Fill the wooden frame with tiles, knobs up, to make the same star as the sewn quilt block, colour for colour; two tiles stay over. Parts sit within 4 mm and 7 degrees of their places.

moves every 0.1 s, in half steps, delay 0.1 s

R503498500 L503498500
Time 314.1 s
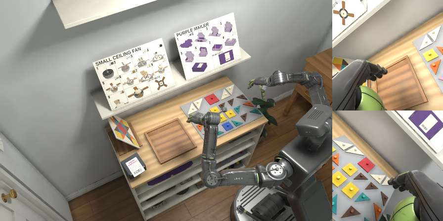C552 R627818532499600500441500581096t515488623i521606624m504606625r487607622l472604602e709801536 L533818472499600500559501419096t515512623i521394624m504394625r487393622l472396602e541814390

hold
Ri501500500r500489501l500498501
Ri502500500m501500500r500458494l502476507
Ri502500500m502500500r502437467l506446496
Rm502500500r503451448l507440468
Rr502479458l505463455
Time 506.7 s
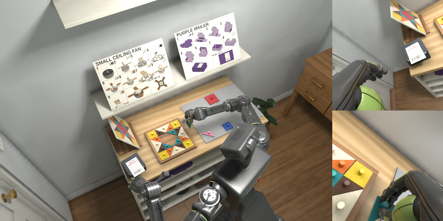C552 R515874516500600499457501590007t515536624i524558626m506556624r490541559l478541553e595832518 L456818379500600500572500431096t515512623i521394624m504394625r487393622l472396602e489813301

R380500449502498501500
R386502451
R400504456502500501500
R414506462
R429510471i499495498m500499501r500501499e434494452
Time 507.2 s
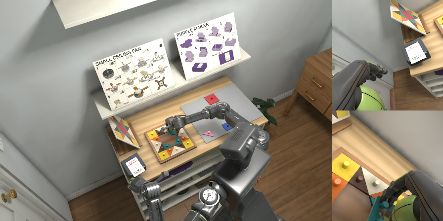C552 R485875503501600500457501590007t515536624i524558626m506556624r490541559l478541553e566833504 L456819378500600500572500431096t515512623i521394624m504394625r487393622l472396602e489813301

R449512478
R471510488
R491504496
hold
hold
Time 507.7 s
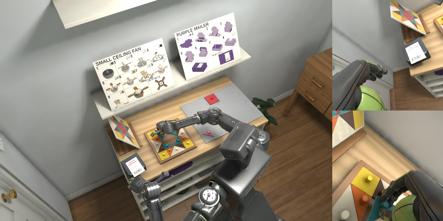C552 R474877499500600500457500590007t515536624i524558626m506556626r490542558l478541553e560833499 L456818379500600500572500431096t515512623i521394624m504394625r487393622l472396602e489813301

R504512501499504504500
R503526502498508506500
R503528502499506504500
R502520501
R503512500
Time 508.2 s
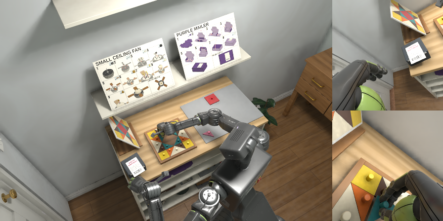C552 R474882499497600499460500592007t515536624i524558626m506556626r490542558l478541553e560836499 L456818379500600500572500431096t515512623i521394624m504394625r487393622l472396602e489813301

R500506500
R499500502
R499500502
R500502500
R501504498
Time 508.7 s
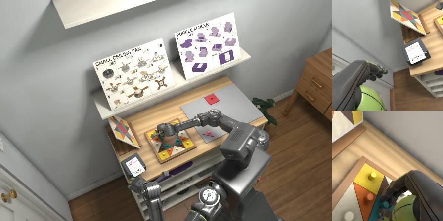C552 R474884499497600499460500592007t515536624i524558626m506556626r490542558l478541553e560837498 L456818378500600500572500431096t515512623i521394624m504394625r487393622l472396602e489813301

R503502500
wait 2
R503500500t501503499i500498499
R503498500t500501500i500501500
Rt500498500i500502500m500502500
Rt500496500i500504500m500505500
R503492500t500492500i500507500m500510500r500500502l500499501
R503484500t501492500l500500502
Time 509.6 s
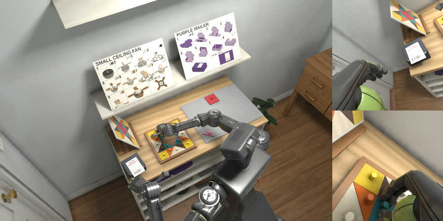C552 R474884499497600499460500592011t514533624i524560625m506558625r490542558l478541553e560837498 L456818379500600500572500431096t515512623i521394624m504394625r487393622l472396602e489813301

R505470504t501496500r500497504l500498505
R511460509t501500500i500501500m500501500r500498504
R529460525l501499503e522478527
R551468542t500501500r500500502l501500502
R571478559r500500502
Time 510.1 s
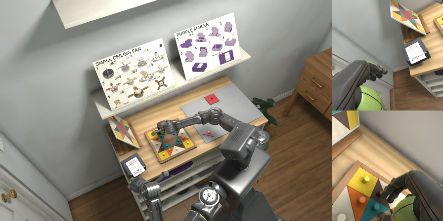C552 R478876503497600500460499592024t515528624i524566626m506566625r490540563l479539558e565833504 L456819378500600500572500431096t515512623i521394624m504394625r487393622l472396602e489813301

R581488569498498499500r500500502
R588494575e590496551
R593496579r500500501e598494547
R595496583e598494540
R596498581500498497500e600496531
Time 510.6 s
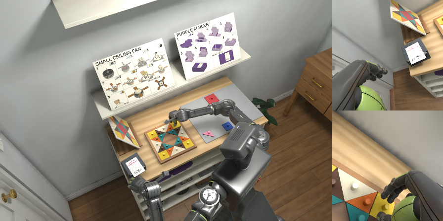C552 R500874523497600499459500591023t515528624i524566626m506566625r490540566l479539559e590832517 L457818379500600500572500430096t515512623i521394624m504394625r487393622l472396602e489813301

R596498581e600492524
R594500582
R594500582
R595498580
R595498580501498498500
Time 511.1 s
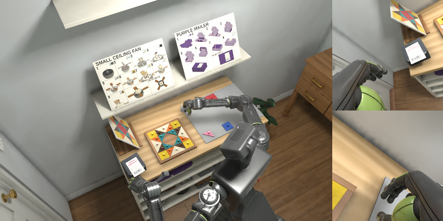C552 R525874545498600499458500591023t515528624i524566626m506566625r490540566l479539559e616830521 L457818379500600500572500431096t515512623i521394624m504394625r487393622l472396602e489813300

R595498583
R595500583e574480492
R594500582
R592502578500500500500
R585506573
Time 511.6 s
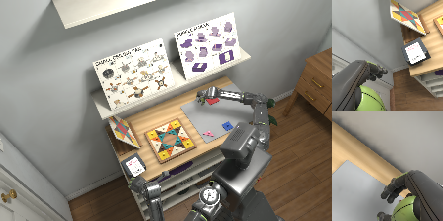C552 R550874567499600500457500590023t515528624i524566626m506566625r490540566l479539559e635827518 L457818379500600500572500431096t515512623i521394624m504394625r487393622l472396602e489813301

R574510564501498498500
R563516553
R548522539
R534524528
R517516513
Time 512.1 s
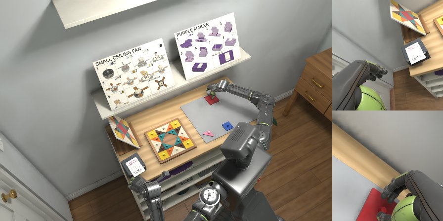C552 R567878581500600500456500590023t515528624i524566626m506566625r490540566l479539559e641827516 L457818379500600500572500431096t515512623i521394624m504394625r487393622l472396602e489813301

R505504504
hold
hold
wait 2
R498500499
R497500498
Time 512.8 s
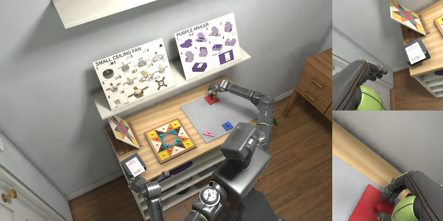C552 R569880583500600500456500590023t515528624i524566626m506566625r490540566l479539559e641827516 L457818379500600500572500431096t515512623i521394624m504394625r487393622l472396602e489813301

hold
hold
hold
R501510498t500505500i500494500m500495500
R502522497
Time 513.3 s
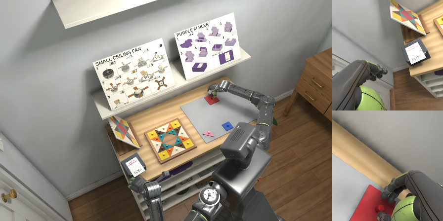C552 R568881583500600500456500590021t515529624i524564626m506565625r490540566l479539559e641828516 L457818379500600500572500431096t515512623i521394624m504394625r487393622l472396602e489813301

R501524498i500494500m500495500
R500518500t500504500i500494500m500495500
R500510500t500504500i500494500m500495500
Rt500504500i499493500m500495500
Rt500499500i499494500m500494500
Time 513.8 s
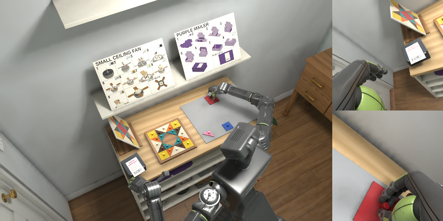C552 R568885583500600500457500590008t515534625i524556626m506557626r490540566l479539559e641829516 L457818379500600500572500431096t515512623i521394624m504394625r487393622l472396602e489813301

Rt500504499i499497499m500498499
Rt500509498i499497498m500498498r500501498l500500498
Rt500510497i499498498r500500497
Rt501508498i500499499r500500497l501500497
Ri500499499r500500497
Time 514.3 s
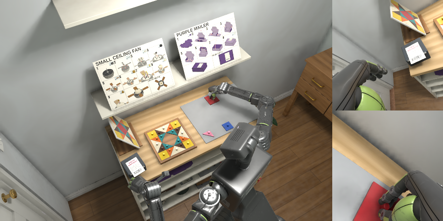C552 R568886583500600500457500590006t515534625i524553626m506556625r490540563l479539557e641829516 L457818379500600500572500431096t515512623i521394624m504394625r487393622l472396602e489813301

R501498498i500499498m500497499r500500497l500500498
R500476497i499499498r500500497l500500498
R495454494
R479446479502494501500i499497498r500501498l500501498
R460452457500488500500e499486502
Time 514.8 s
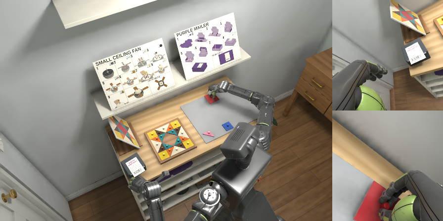C552 R567880582500600500456500590007t515535625i524555625m507557626r490540560l479539554e641828516 L457818379500600500572500431096t515512623i521394624m504394625r487393622l472396602e489813301

R443466436500484500500e492490504
R427476421500480500500i499497499r499501499l500501499e482496507
R418488410498478499500e473502509
R411492402497476500500e460504512
R410498401499476502500
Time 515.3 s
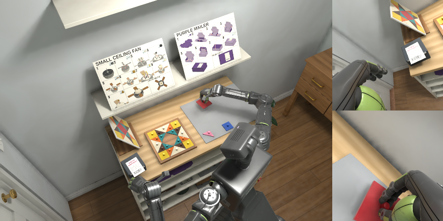C552 R549873562500600500441500581007t515535625i524555625m507557626r490542558l478541553e638826518 L457818379500600500572500431096t515512623i521394624m504394625r487393622l472396602e489813300

R410498401500474500500
R410498401500474500500
R410498401499476502500
R411498399499474502500e422508506
R411498402500474500500e418506502
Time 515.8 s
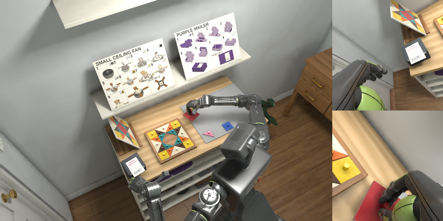C552 R522873532500600500422500563007t515535625i524555625m507557626r490542558l478541553e618830521 L457818379500600500572500431096t515512623i521394624m504394625r487393622l472396602e489813301

R411498402500476500500e411508498
R413500403500476500500e406512491
R418500407499476502500e410508486
R421502409499476502500e413506482
R431506422500480500500
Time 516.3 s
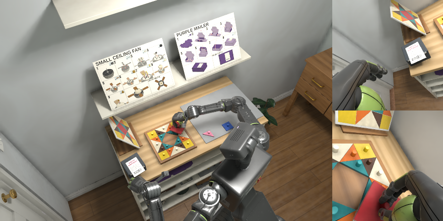C552 R498874506500600500410500544007t515535625i524555625m507557626r490542558l478541553e594832518 L456818379500600500572500431096t515512623i521394624m504394625r487393622l472396602e489813301

R441508435500484500500
R458512450499488502500
R473512467499492502500
R488508483
R498502496500498503500
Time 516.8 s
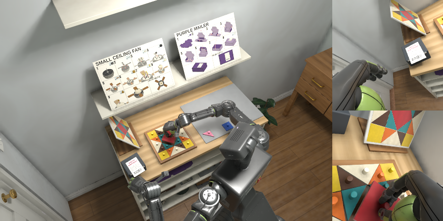C552 R487877494501600500406501535007t515535625i524555625m507557626r490542558l478541553e582835513 L456818379500600500572500431096t515512623i521394624m504394625r487393622l472396602e489813301

Rt501507498m499496498
R504496501500500500500
hold
hold
hold
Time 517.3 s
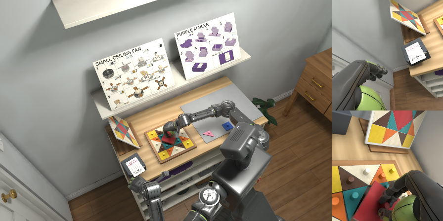C552 R487877494500600500406500534006t515535624i524555625m506556625r490542558l478541553e582835513 L456818379500600500572500430096t515512623i521394624m504394625r487393622l472396602e489813301

hold
R504498501
R506498502
hold
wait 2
R503506500503494500500
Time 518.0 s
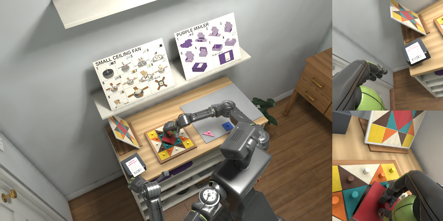C552 R488877494500600500406500534006t515535624i524555625m506556625r490542558l478541553e583835514 L456818379500600500572500431096t515512623i521394624m504394625r487393622l472396602e489813301

R503514500504490498500
R503516500
R503512500501498498500
R503508500
R503504500
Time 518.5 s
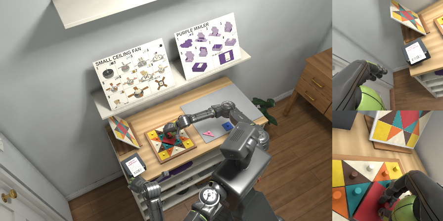C552 R488881494502600502405501530006t515535624i524555625m506556625r490542558l478541553e583836513 L456818379500600500572500431096t515512623i521394624m504394625r487393622l472396602e489813301

hold
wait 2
R503500500
R503502500
R503504500500498503500t500507498i500498500
R503506500
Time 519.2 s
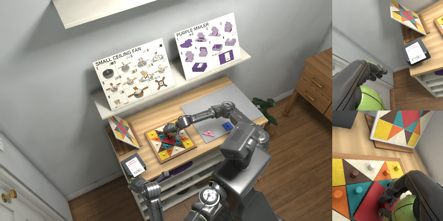C552 R488882494502600502405501530006t515535624i524555625m506556625r490542558l478541553e583837513 L456818379500600500572500431096t515512623i521394624m504394625r487393622l472396602e489813301

R503508500500500500500
R502506501
R502504501
R503504500
hold
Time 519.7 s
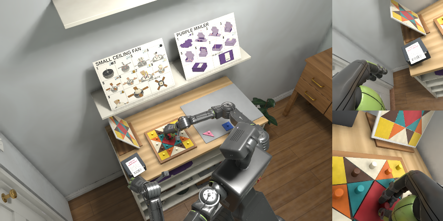C552 R488884494501600502404501529006t515535624i525555626m506556625r490542558l478541553e583838513 L456818379500600500572500431096t515512623i521394624m504394625r487393622l472396602e489813301

hold
Rt500503499i499499499m500498499
R503498500t500499500i500499500m500499500
Rt500498500i500502500m500502500
Rt500496500i500505500m500504500
R503492500t500490500i500514500m500511500r500500502l500500501
R503484500t500486500i500521499m500517499r500499504
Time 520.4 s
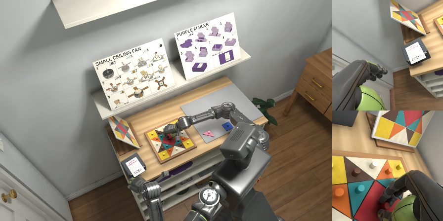C552 R488884494501600502404501529013t515531625i524558626m506560626r490542558l478541553e583838513 L456818379500600500572500431096t515512623i521394624m504394625r487393622l472396602e489813301

R505466504t500490500i499516499m500513500r500500504l501498503e501478506
R512452507i499507500r500500504l501498504e507470510
R533444520500498500500i500500501r500500502l500499502
R559444535500496500500i500498500r500500502l500500502
R584450549499494502500r500500502l500500502
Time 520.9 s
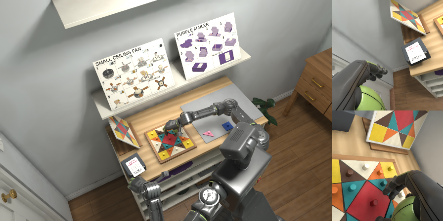C552 R492874497501600502404500528041t515519625i524575626m506575626r490541563l478539557e586833515 L456819378500600500572500431096t515512623i521394624m504394625r487393622l472396602e489813300

R599460558497494500500
R607466564497494500500r500499501l500500502
R611468565497492500500r500499501l501500501e618476510
R608472563498492499500e613474501
R601474559498492499500
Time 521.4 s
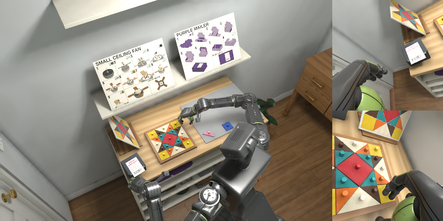C552 R519864513500600501402500522040t515519625i524574625m506575626r490540566l479539559e614827521 L457818379500600500572500430096t515512623i521394624m504394625r487393622l472396602e489813300

R590476554497494500500
R576480546497496500500
R559484535498496499500
R540490523
R520494513
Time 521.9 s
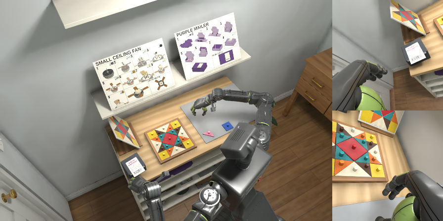C552 R541858526500600500401500517040t515519625i524574625m506575626r490540566l479539559e639823518 L457818379500600500572500431096t515512623i521394624m504394625r487393622l472396602e489812300

R506498505500500500500
hold
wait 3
R500498500
R498498499
hold
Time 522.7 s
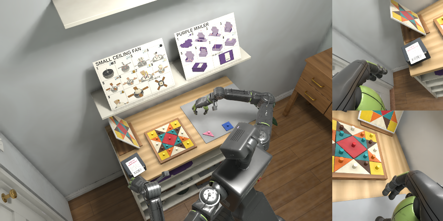C552 R541858526500600500401500517040t515519625i524574625m506575626r490540566l479539559e639823517 L457818379500600500572500431096t515512623i521394624m504394625r487393622l472396602e489812300

R500500500
hold
hold
hold
hold
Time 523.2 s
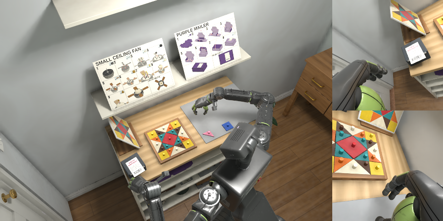C552 R541858526500600500401500517040t515519625i524574625m506575626r490540566l479539559e639823517 L457818379500600500572500431096t515512623i521394624m504394625r487393622l472396602e489812300

hold
hold
hold
hold
hold
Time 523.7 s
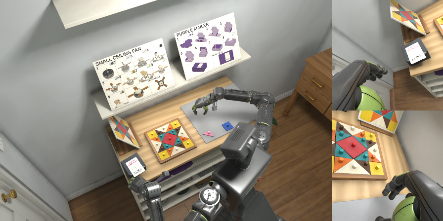C552 R541858526500600500401500517040t515519625i524574625m506575626r490540566l479539559e639823517 L457818379500600500572500431096t515512623i521394624m504394625r487393622l472396602e489812300

done
